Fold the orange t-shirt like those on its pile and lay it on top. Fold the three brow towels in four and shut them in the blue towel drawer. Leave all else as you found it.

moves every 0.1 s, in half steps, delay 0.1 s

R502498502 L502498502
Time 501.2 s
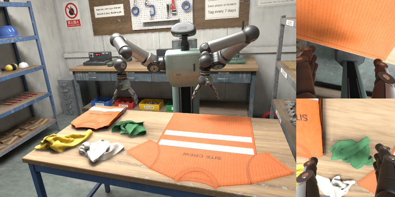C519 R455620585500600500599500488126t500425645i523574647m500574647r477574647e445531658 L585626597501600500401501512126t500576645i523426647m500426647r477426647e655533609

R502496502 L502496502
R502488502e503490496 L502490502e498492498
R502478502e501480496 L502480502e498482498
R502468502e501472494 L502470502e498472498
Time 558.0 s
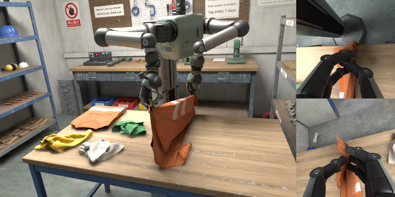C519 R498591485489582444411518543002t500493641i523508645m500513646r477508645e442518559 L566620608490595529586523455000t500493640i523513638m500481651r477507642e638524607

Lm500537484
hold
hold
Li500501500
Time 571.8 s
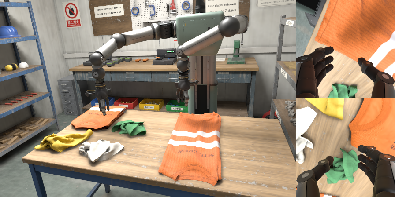C519 R425626569500600500484500599056t500463645i523536647m500536647r477536647e450530634 L549626582500600500517500401055t500537645i523465647m500464647r477464647e604517551

R550502485500508500500 L515502472500508500500
R556500482500508500500i500501500m500501500 L518502467500508500500i500499500
R564502481500508500500t500499500 L519504465500508502500
R569502478500508500500t500499500r500501500 L519504463500508502500t500501500i500499500m500499500r500499500
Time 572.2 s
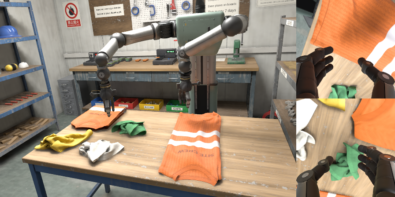C519 R434627565500600500489500599056t500462645i523536647m500536647r477536647e450529632 L551627576500600500511500401056t500538645i523464647m500464647r477464647e608516549

R576504475500508500500i500501500m500501500 L522506459500508500500i500499500
R582504474500508500500t500499500i500501500m500501500r500501500 L523506453500508500500t500502500m500499500r500499500
R586504473500508500500t500499500r500501500 L523506451500508500500i500499500
R589506469500508500500i500501500m500501500r500501500 L523506449498508500500i500499500m500499500r500499500
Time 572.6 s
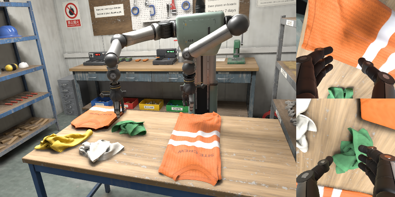C519 R450628560500600500495500600058t500462645i523537647m500537647r477537647e452531629 L555628567500600500505500400058t500538645i523463647m500463647r477463647e614516547

R591506468500508500500t500499500e525506454 L526506448498508500500
R596506467500508500500t500499500i500501500m500501500r500501500e528494448 L526506446500508500500i500499500m500499500r500499500
R596504467500508500500 L526506446500508502500i500499500
R597504467500508500500t500498500i500501500m500501500r500501500 L528506446500508502500t500501500m500499500r500499500
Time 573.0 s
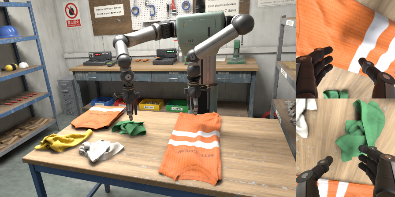C519 R470630552500600500501500600059t500461645i523538647m500538646r477538647e457532620 L560630555500600500499500400059t500539645i523463647m500462647r477462647e620515545

R597506469500508500500i500501500m500501500r500501500e541500442 L528506446500508500500i500499500e517494495
R597506469500508500500t500499500e548498438 L526508446500510500500m500499500
R593504468500508500500e551506440 L524506445498510500500
R593506468500510500500t500499500i500501500m500501500r500501500 L526506448498508500500t500501500i500499500m500499500r500499500
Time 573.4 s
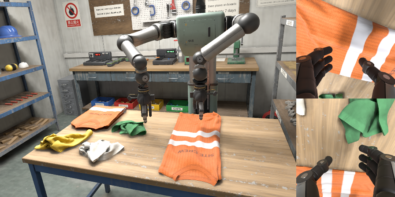C519 R490631545499600500508500600061t500460645i523538647m500538646r477538647e465532608 L566632543500600500492500400060t500540645i523462647m500462647r477462646e625514544

R591506470500510500500 L525506450500508500500m500499500
R587504471500508500500i500502500m500502500r500502500e558506450 L523504451500508502500t500502500i500498500r500498500
R580504474500506500500t500499500r500501500e557502453 L522504455500508502500m500499500
R578504475498508500500t500499500r500501500 L522504457500508500500m500499500
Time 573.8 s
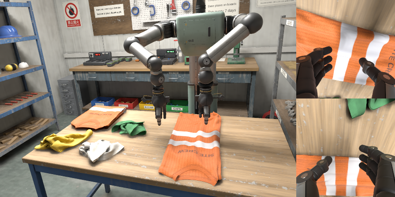C519 R509633538499600500514500599062t500459645i523539647m500539646r477539647e476535597 L571633532500600500486500401062t500540645i523461647m500461647r477461646e628514543

R571504476498508500500 L519504461498508500500e509516497
R563504479500508500500t500499500r500501500 L516504466498508500500m500499500e511520496
R556502482500508500500 L516504470500508500500m500499500e507516497
R549502487500508500500t500499500i500501500m500501500r500501500 L513504474500508500500t500501500i500499500m500498500r500499500
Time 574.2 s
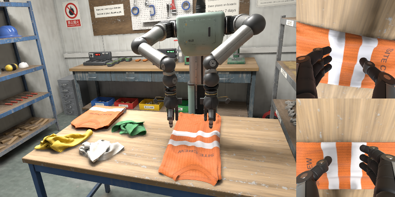C519 R525634532499600500520500598064t500459645i523540647m500540646r477540647e488536589 L575634523500600500480500402063t500542645i523460646m500461647r477460646e631516542

R538502491500508500500t500499500r500501500 L510502479500508500500m500499500
R528500493500508500500 L506500487500508500500m500499500e498510498
R515500497 L505498493e500510500
Le498506500
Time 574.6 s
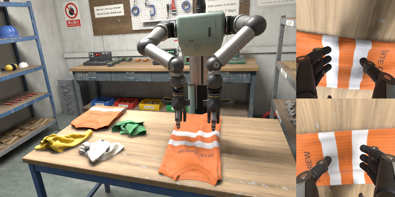C519 R534635529499600501526500596065t500458645i523541647m500541646r477540647e496537586 L577635518500600501474500404065t500542645i523460646m500459647r477460646e632518542

hold
hold
hold
hold
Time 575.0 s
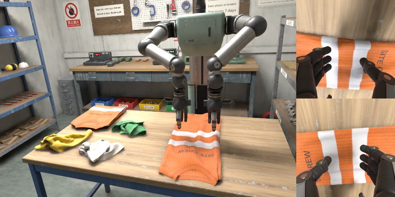C519 R534635529499600500527500596065t500458645i523541647m500541646r477541647e496537585 L577635517500600500473500404065t500542645i523459646m500459647r477459646e632518542

L499498504
R497498504
hold
hold
hold
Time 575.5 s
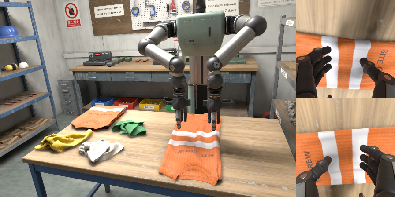C519 R534635529499600500527500596065t500458645i523541647m500541646r477541647e496537586 L577635517500600500473500404065t500542645i523459646m500459647r477459646e632518542

R497508504 L499510504
R495520507 L497522508
R492532511 L496530509
R492536511500500498500 L496534509
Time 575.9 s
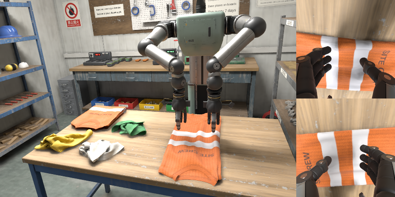C519 R533637530499600500527500596065t500458645i523541647m500541646r477541647e496539586 L577638518500600501473500404065t500542645i523459646m500459647r477459646e631520542

R492538511 L496538509
R490538510 L495538507500500500500e485540505
R492536509 L497536508502500500500e489550504
R497530508502500500500 L499530506
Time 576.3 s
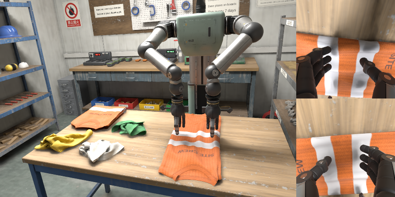C519 R531646531500600501527499596065t500458645i523541647m500541646r477541647e495543587 L576646519500600501473501404065t500542645i523459646m500459647r477459646e629526543

R499524504 L501524504500500500500
R501520504 L502520502
R499518504 L502518502
R500516502 L501516504
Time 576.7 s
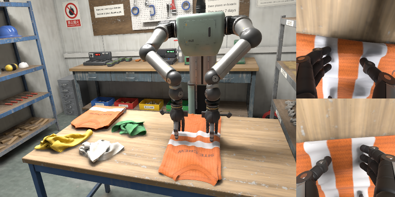C519 R531652532500600502527498596065t500458645i523541647m500541646r477541647e497546588 L575652520500600502473501404065t500542645i523459646m500459647r477459646e628532544

R500514502 L500514502
R502512502 L500512502
R502510502 L502510502
R502506502 L502508502
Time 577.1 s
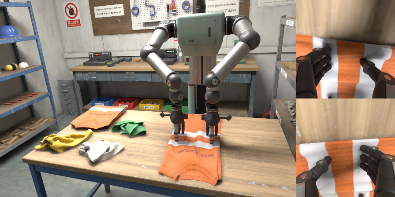C519 R531656532500600502527498596065t500458645i523541647m500541646r477541647e499548588 L575656520500600502473501404065t500542645i523459646m500459647r477459646e627535544

hold
hold
hold
R502502502t500501500 Lt500500499
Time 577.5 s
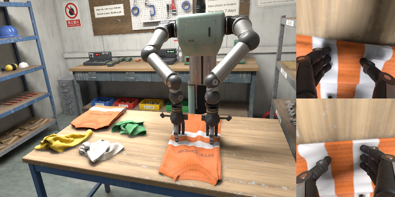C519 R531656532500600502527498596065t500458645i523541647m500541646r477541647e500549587 L575656520500600502473502404065t500542645i523459646m500459646r477459646e626536545

Rt500509499i500496500m500496500r500496500 Lt500492499i500504500m500504500r500504500
Rt500517497i500491499m500491499r500491499 Lt500484498i500509500m500509500r500508500
Rt500522496i500488499m500488499r500488499 Lt500479496i500512499m500512499r500512499
R500502502t500521495i500487498m500487498r500487498 Lt500479496i500513499m500513499r500513499
Rt500513497i500490499m500490499r500490499 Lt500486497i500511499m500511499r500511499
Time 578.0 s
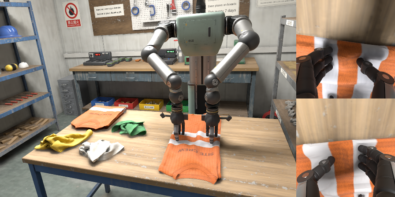C519 R531657532500600502527498596047t500469643i523534646m500534646r477534646e500549587 L575656520500600502473502404049t500531644i523465646m500464646r477464646e626536545

Rt500505500i500494500m500494500 Lt500494500i500508500m500508500r500508500
Rt500495502i500500501m500500501r500500501 Lt500500501
Rt500487504i500505502m500506502r500506502 Lt500502502
Rt500486503i500507501m500507501r500507501 Lt500502502i500503501
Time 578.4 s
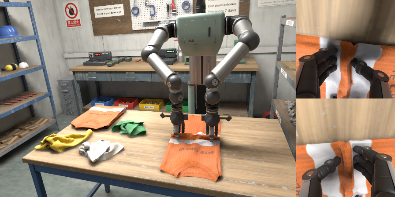C519 R531657532500600502527498596028t500480642i523526645m500526645r477526645e500549587 L575656520500600502473502404028t500520642i523474645m500474646r477474646e626536545

Rt500486503i500507501m500507501r500507501 Lt500503502i500502501
Rt500489502i500506501m500506501r500506501 Lm500501501
Rt500491501i500505500m500505501r500505501 Lt500502501
Rt500492501i500504500 Lt500502501r500501501
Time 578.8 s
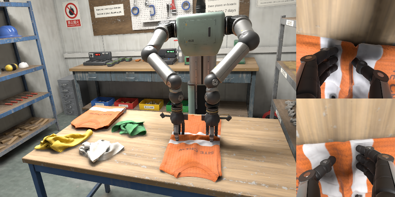C519 R531656532500600502527498596047t500467645i523532647m500532646r477532646e500549587 L575656520500600502473502404030t500522644i523475646m500475646r477475646e626536545

Rt500499500i500499500m500499500r500499500
Rt500504500 Lt500503500i500499500m500499500r500499500
Rt500514497i500493499m500493499r500493499 Lt500506500i500497500m500497500r500497500
Rt500522495i500489498m500489498r500489498 Lt500508500i500495500m500496500r500495500
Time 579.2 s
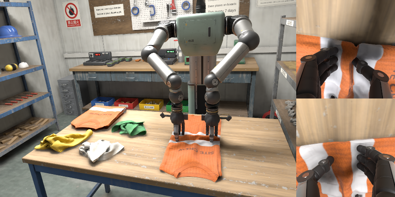C519 R531656532500600502527498596051t500465645i523533647m500533647r477533647e500549587 L575656520500600502473502404032t500524644i523475646m500474646r477475646e626536545

Rt500523494i500488498m500488498r500488498 Lt500508501i500495501m500496501
Rt500515496i500490498m500490498r500490498 Lt500507501m500496501r500496501
Rt500506499i500494500m500494500r500494500 Lt500502501i500500501m500500501r500500501
Rt500498501i500499500m500499500r500499500 Lt500496500m500501500r500501500
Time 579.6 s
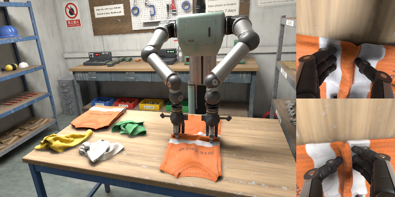C519 R531657532500600502527498596018t500486640i523521644m500521645r477521645e500549587 L575656519500600502473502404041t500530644i523472646m500472646r477472646e626536545

Rt500490504i500504502m500504502r500504502 Lt500489498i500504499m500505499r500505499
Rt500486505i500507502m500506502r500506502 Lt500483495i500507498m500508498r500508498
Rt500487504m500507502r500507502 Lt500487497i500506499m500507499r500507499
Rt500489502i500506501m500506501r500506501 Lt500494499i500504500m500504500r500504500
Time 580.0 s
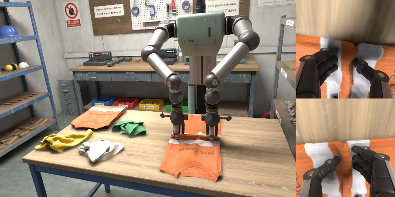C519 R531657532500600502527498596028t500478644i523524646m500523646r477523646e500549587 L575656520500600502473502404026t500520642i523476645m500476645r477477645e626536545

Rt500491501i500505501m500505501r500505501 Lt500500501i500502501
Rt500493501m500504501r500504501 Lt500502502
Rt500499500i500499500m500500501r500499500 Lt500502501i500501501m500501501
Rt500504499m500498499 Lt500503501i500500501m500500501r500500501
Rt500513497i500493499m500493499r500493499 Lt500505501i500498501m500498501r500498501
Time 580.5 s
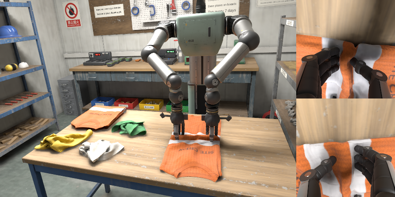C519 R531656532500600502527498596040t500470645i523528647m500527647r477527647e500549587 L575656520500600502473502404023t500519643i523478645m500478645r477478645e626536545

Rt500520494i500490497m500490497r500490497 Lt500507502r500497501
Rt500521493i500489497m500489497r500489497 Lt500503502i500500501m500500501r500500501
Rt500517494i500490497m500490497r500490497 Lt500499500
Rt500509498i500493499m500493499r500493499 Lt500493499i500503500m500503500r500503500
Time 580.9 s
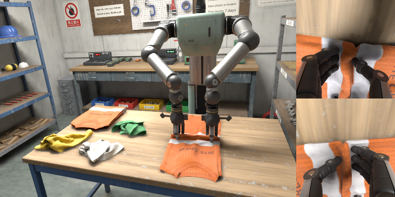C519 R531657532500600502527498596016t500485641i523519645m500519645r477519645e500549587 L575656520500600502473502404028t500523644i523477646m500477646r477477646e626536545

Rt500501501i500497500m500496500r500496500 Lt500488496i500506498m500506498r500506498
Rt500498502i500499501r500498501 Lt500487496i500507498m500507498r500507498
Rt500497502i500500501m500498500r500499501 Lt500483493i500510497m500510497r500510497
Rt500496503i500501501m500499501r500500501 Lt500487495
